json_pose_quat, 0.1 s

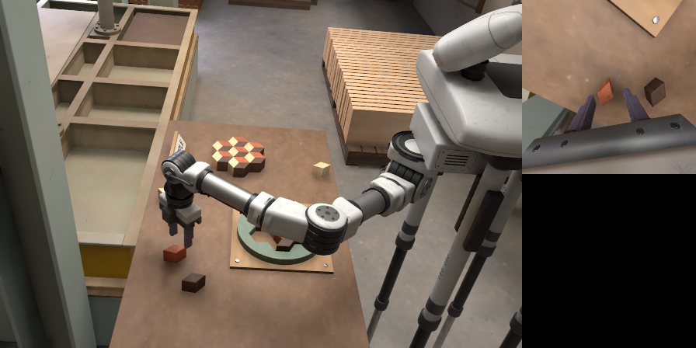R 820 107 82, -1 0 -100, -72 69 1, 50. Base. Camera 683 1073 1020, -4 -80 -59, -100 -1 9
{"arm": {"position": [0.820, 0.107, 0.082], "rotation": [0.004, 0.391, -0.920, -0.002], "gripper": 0.050}, "base": [0.000, 0.000, 0.000]}

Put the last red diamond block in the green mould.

{"arm": {"position": [0.835, 0.109, 0.072], "rotation": [-0.001, 0.403, -0.915, -0.003]}}
